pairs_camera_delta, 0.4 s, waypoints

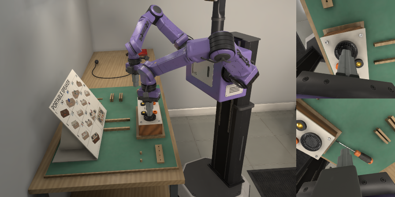R -68 -80 1451, 4 89 45, -80 -24 55, 0. L 8 67 1227, 4 89 45, -94 -12 31, 0. Base. Camera 732, -4 -89 -45

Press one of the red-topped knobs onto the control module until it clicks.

R: position x=+0 y=+1 z=+0 grip=+1 | L: position x=+4 y=-10 z=-15 rotation rx=+0.0 ry=+0.0 rz=-0.1 grip=+1 | base forward=+0 left=+0 turn_left=+0.0
